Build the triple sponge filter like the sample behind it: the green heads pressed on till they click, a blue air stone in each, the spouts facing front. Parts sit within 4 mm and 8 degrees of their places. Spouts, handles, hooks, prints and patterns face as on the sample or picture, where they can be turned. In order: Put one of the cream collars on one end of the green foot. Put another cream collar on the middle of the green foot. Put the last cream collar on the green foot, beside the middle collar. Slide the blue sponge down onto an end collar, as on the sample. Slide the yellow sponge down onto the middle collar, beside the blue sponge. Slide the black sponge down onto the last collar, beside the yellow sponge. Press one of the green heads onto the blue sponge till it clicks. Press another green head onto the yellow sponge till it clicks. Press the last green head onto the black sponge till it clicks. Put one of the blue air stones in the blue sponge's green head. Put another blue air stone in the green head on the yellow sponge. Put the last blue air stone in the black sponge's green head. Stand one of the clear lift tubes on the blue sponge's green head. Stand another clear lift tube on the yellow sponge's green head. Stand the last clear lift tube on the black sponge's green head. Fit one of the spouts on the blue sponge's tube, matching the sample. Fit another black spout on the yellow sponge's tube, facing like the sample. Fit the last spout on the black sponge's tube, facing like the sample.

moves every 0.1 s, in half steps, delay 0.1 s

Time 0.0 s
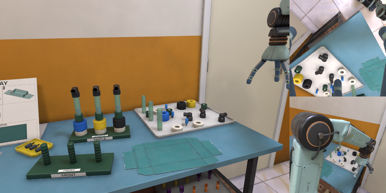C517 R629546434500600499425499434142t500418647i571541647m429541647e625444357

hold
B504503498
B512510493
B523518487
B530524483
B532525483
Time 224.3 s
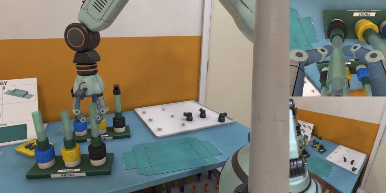C517 R454561380499600505411497545019t500482646i514509645m484508646e520443360

hold
R500502500
R500506500
R500506500
R500506500
R500508500
hold
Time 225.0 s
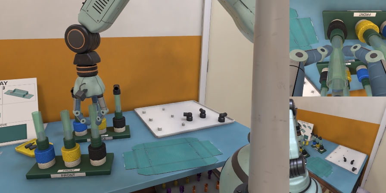C517 R454562380499600505411497545019t500482646i514509645m484508646e520443361

hold
hold
R499508498
R499514498
R500518500
R500520500t499525486i474483480
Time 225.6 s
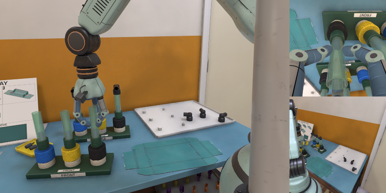C517 R454564380499600505411496545019t500482646i514509645m484508646e519444361

R500522500
R500522500
R500522500
R500524500
Ri473483480m531483478
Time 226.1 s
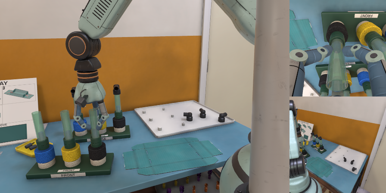C517 R454566380499600505411496545019t500482646i513509644m484508645e518445361

hold
R500516500
R500512500
R500506500
R500502500
hold
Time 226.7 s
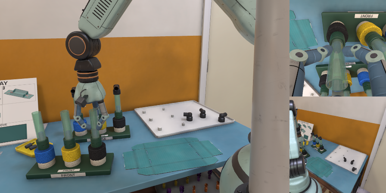C517 R454566380499600505411497545019t500482646i514509645m484509645e518445361

hold
R500500500
R500496500
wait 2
Rt500519490i478486485m524486484
R498500501t500507497i492495496m509495496
Rt500499500i501500500m499500500
R500500500t500497500i503502500m498502500
Rt500496500i504502500m496503500
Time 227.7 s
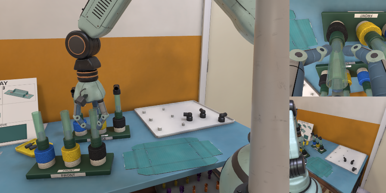C517 R454565380499600505411497545024t500479646i516510645m482510646e518445361

Rt500494500i506503500m495504500
Ri506503501
hold
hold
hold
R500486500t500496500i504502500m497502500
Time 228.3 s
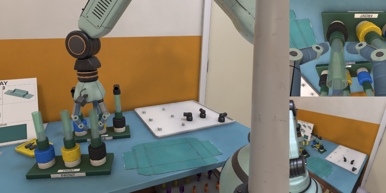C517 R454565380499600505411497545036t500474646i522514646m477513646e518445361

R500466500
R500444500
R500430500
R503434501
R509444507
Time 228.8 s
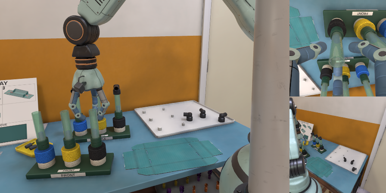C517 R454553380499600505411496545044t500470646i526515646m475515646e525439359

R526456525500498500500
R547466543499496498500
R567476557499496498500
R576482567499496498500
R582488571500496500500
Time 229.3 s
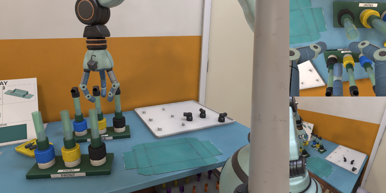C517 R466543390499600505409497542044t500470646i526515646m474515646e537433361

R583494573499496498500
R581498573499496498500
R581502573499496498500
R583506573499496498500
R580508572499496498500
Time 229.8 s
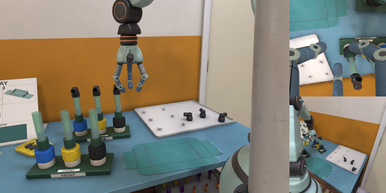C517 R488542411499600503408498539044t500470646i526515646m474515646e547431365

R580510572499496498500
R580514572499496498500
R580518572500496500500
R580520572502496499500
R580522572501496497500
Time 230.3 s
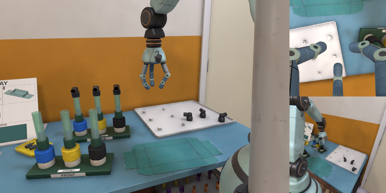C517 R509545430498600502406498535044t500470646i526515646m474515646e552432373

R580524572499496498500
R578530570499496498500
R577534568501496497500
R574538567501496497500
R574544567499496498500
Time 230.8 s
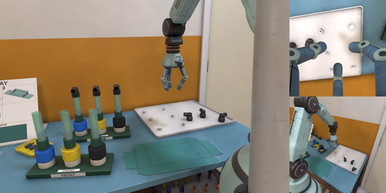C517 R530553450499600501405499531044t500470646i526515646m474515646e556438386

R571550564500496500500
R568558561500496500500
R563568554501496497500
R555578549501496497500
R540582537500496500500
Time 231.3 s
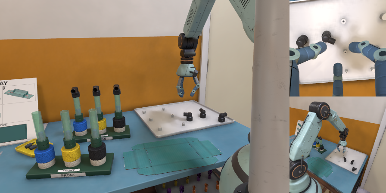C517 R548569466500600500404500527044t500470646i526515646m474515646e560451404

R526580525500496500500
R513564512
R503544503
R499522498
R500506500
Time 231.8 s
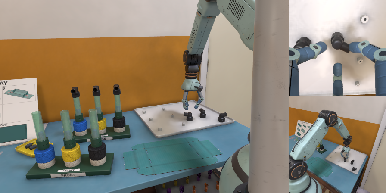C517 R553586471500600499403500525044t500470646i526515646m474515646e561460412

hold
hold
R499514498500496500500
R499532498500494500500
R500550500
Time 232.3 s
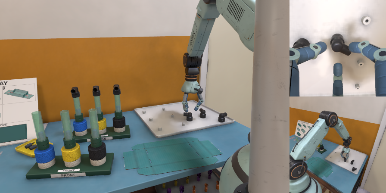C517 R553589471500600499403500523044t500470646i526515646m474515646e561462413

R501556502
R500548500
R500534500
R500516500
hold
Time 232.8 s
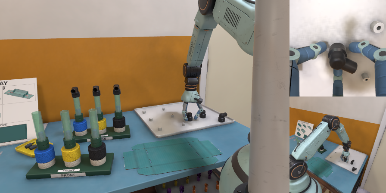C517 R553600471500600499403500523044t500470646i526515646m474515646e560469418

hold
Rt500504500i497498500m504497500
hold
Rt500504500
Rt500504500i497498500m504498500
Rt500504500i497498500m504498500
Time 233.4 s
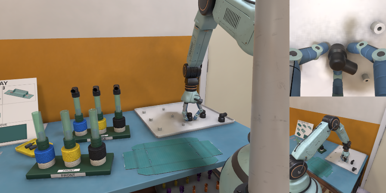C517 R553600471500600499403500523036t500474646i523514646m478513646e560469418

Rt500504500i497498500m504498500
Rt500504500i497498500m504498500
Rt500499500i497498500m499500500
Rt500503499i497498499m504497498
Rt500508497i491494496m511493495
Rt500510496i490494495m513493494
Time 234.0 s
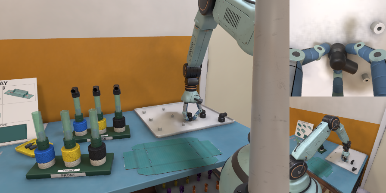C517 R553600471500600499403500523030t500477647i520512646m481511647e560469418

hold
Rm510494495
hold
hold
R500486500
R500470500500498500500
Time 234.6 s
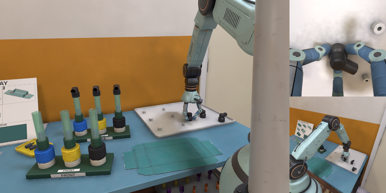C517 R553600471500600499403500523028t500478646i520511646m482511646e560468417

R497450497500492500500
R493436492500486500500
R482422479499480498500
R470412470499478498500
R458414459500476500500i489494495m511493495
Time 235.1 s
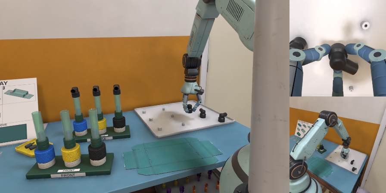C517 R551583468500600500401500511028t500478646i520511646m482511646e559455407

R451422451498476501500t500510496i487493494m513492494
R444432448497476499500t500512495i486492493m514491493
R438438445497476499500i485491492m515491492
R433442443498476501500
R431448442498476501500i486491493
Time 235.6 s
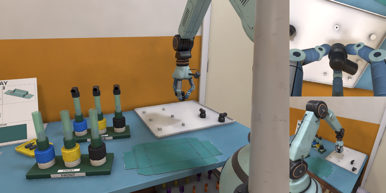C517 R536563454501600500401501488027t500478646i519511646m482510646e555441391

R428454440500476500500
R426458441500478500500
R424462440498476501500t500510496i489493495m513493494
R422464440498476501500t500512495i487492494m514492493
R420468441498476501500i486491493m515492492
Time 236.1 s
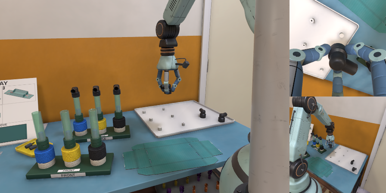C517 R517551437501600500406501466027t500478646i519511646m482510646e550434377

R418470442498476501500
R417472444498476501500
R415474445498476501500
R414476443498476501500
R415480445500476500500t500511495i487493494m513493494
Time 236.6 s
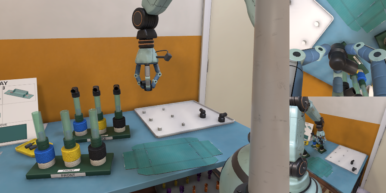C517 R494543421502600500416501446027t500478646i519511646m482510646e545433370

R411480446500476500500t500513495i486492493m514492493
R412482448498476501500t500511495i488493494m512493494
R412486448498476501500t500509496i490494495m510494495
R410486449499476503500i490494496m510494496
R408488449499476503500i489493495
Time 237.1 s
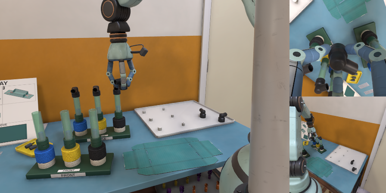C517 R470538406502600500430502428027t500478646i520511646m482511646e535436366

R409490451500478500500m511494495
R408492454500478500500t500508497i490494496
R406494455500476500500t500509497i489493495
R406496456499476503500
R405496457499476503500t500510496i488492494m512492494
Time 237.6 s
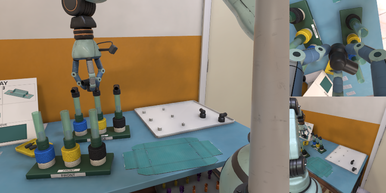C517 R445536393503600501448502415028t500478646i520511646m482511646e519445364

R405500459500476500500t500512495i486491493m514491493
R405504459500476500500i485491492m515491492
R404508462501476502500
R405512463501476502500
R415518470501480502500
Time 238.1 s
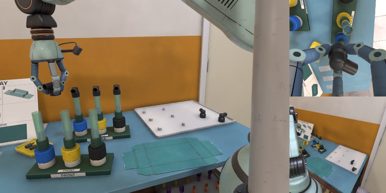C517 R420537381503600501469502405027t500478646i519511646m482510646e500464361

R431522478499484503500
R458524489499488503500
R482524496
R494514500501498502500t500511495i488493494m512493494
R498506501t500509496i491494496m510495496
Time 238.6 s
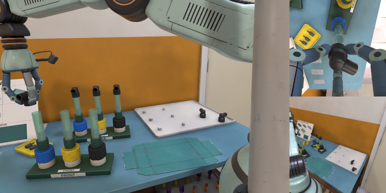C517 R407543377502600501480502402027t500478646i519511646m482510646e491478359

R500500500
Ri490494496
Rm510494495
hold
R503504501
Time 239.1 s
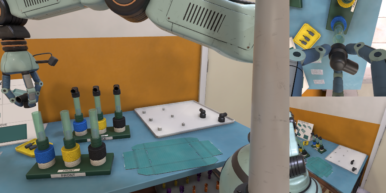C517 R407543377502600501480502402028t500478646i520512646m482511646e491477359

R508510504
R512514504
R514516504
R511514502
R506510500
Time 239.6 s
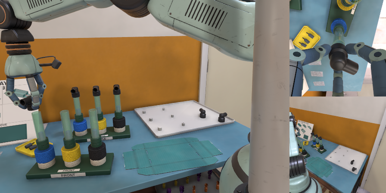C517 R410546378501600501480502402028t500478646i520512646m482511646e494473360

R502508499
R500506500
R500506500500494500500
R500506500500486500500
R500504500500480500500
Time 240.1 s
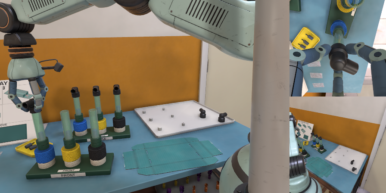C517 R410548378501600501483502402028t500478646i520512646m482511646e494473360

R498504501500476500500
R498504501500476500500
R500506500500478500500
R500506500500482500500
R500504500
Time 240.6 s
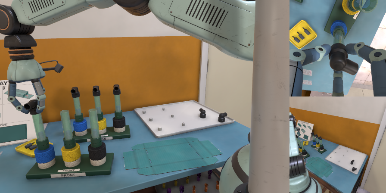C517 R410549378501600502504501400028t500478646i520512646m482511646e494473360

hold
Ri488494494m510493495
Rt500508497i489494495m509493496
R500506500t500514493i481490490m517489491
R500510500500498500500t500523488i472484482m527484482
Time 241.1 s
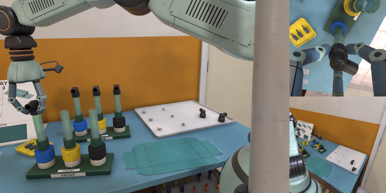C517 R410550378501600501506501400027t500478646i519512646m482511646e494473360

R501516502t500526485i469482478m531482478
R501520502t500528483i466479474m534480473
R500522500t500531480i464477470m537479469
R500522500500500500500t500532479i463476468m539478467
R500518500
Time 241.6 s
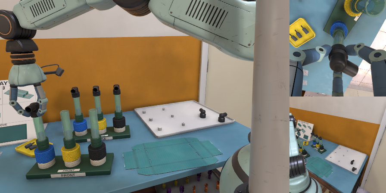C517 R410553378501600501507501400025t500480645i518512645m483510645e493474360

Rm538479468
R500512500
R500502500
R500498500
hold
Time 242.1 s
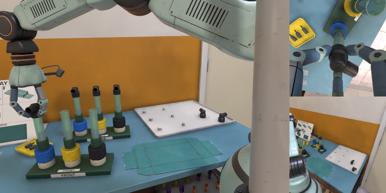C517 R410553378501600501507501400025t500480645i518512645m483510645e494474360

Rt500527484i468478475m534482475
Rt500522488i473481481m529485481
hold
hold
R500498500
R500496500
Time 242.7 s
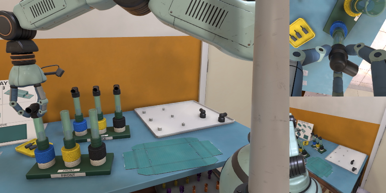C517 R410553378501600501507501400025t500480645i519512645m483510645e494474360

hold
Rt500525486i470480478m531484479
Rt500528484i467478474m534481475
Rt500531481i464476470m537480470
R500498500t500516492i479486488m521488488
R500500500t500499500i499500500m500500501
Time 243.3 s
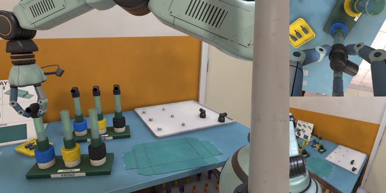C517 R410552378501600502507501400025t500480645i519511645m483510645e494474360

Rt500498500i501501500m498501500
Rt500496500i503502500m497502500
Rt500495500i505503500m494504499
Rt500493501i506503501m493504500
Rt500495501i504501501
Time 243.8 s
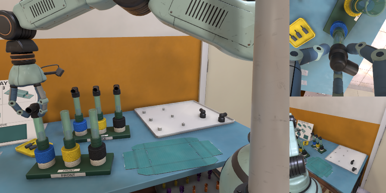C517 R410552378501600501507501400036t500474645i523514646m478513646e494474360

Rm497501501
hold
hold
R500486500
R500470500
R500454500
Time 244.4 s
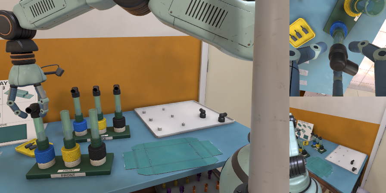C517 R410550378501600501507501400044t500470646i526515647m474515647e494473360

R503446501
R511452507500502500500
R527464516500506500500
R551472531500510500500
R572476543500512500500
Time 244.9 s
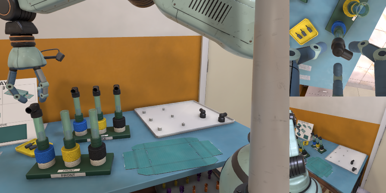C517 R414539380500600502504502400044t500470646i526515647m474515647e500464361

R585482551498514501500
R589488554499516498500
R591492555499516498500
R591496553500514500500
R591498555500514500500
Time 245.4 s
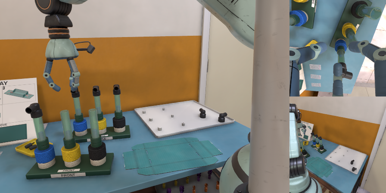C517 R437535395500600501490501401044t500470646i526515647m474515647e518447366

R591500555499516498500
R591500555499516498500
R589502554501514497500
R589504554501514497500
R591506553500516500500
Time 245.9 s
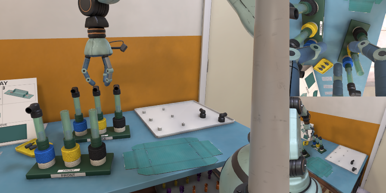C517 R462535410501600501476501403044t500470646i526515647m474515647e532439369

R591508555500516500500
R591508555499516498500
R589510554499514498500
R591510555502514499500
R591512553502516499500
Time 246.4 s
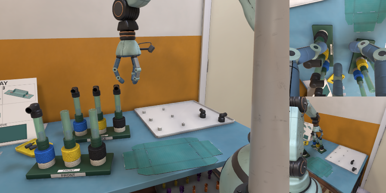C517 R486538425500600500462500407044t500470646i526515647m474515647e543435372

R589514554499516498500
R589516554499514498500
R589518554502514499500
R588518552502516499500
R589520554501516497500
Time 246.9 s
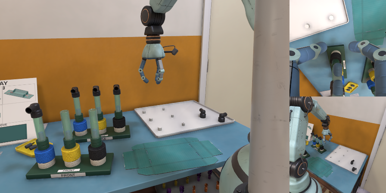C517 R510542440500600500450500414044t500470646i526515647m474515647e551435378

R587522554499514498500
R589524554500514500500
R588528552502516499500
R588530552502516499500
R586532553499516498500
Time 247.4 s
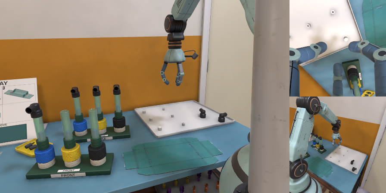C517 R534549455500600500437500422044t500470646i526515647m474515647e557438387

R584534551499514498500
R583540549502514499500
R583544549502516499500
R580550548502516499500
R575556546502514499500
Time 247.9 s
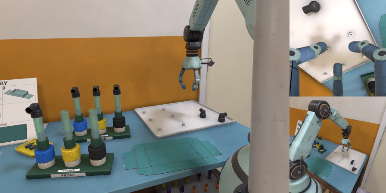C517 R557559469500600499427499432044t500470646i526515647m474515647e565447401

R570568541502516499500
R562574538502516499500
R546578528499514498500
R530576519499512498500
R516562509502508499500
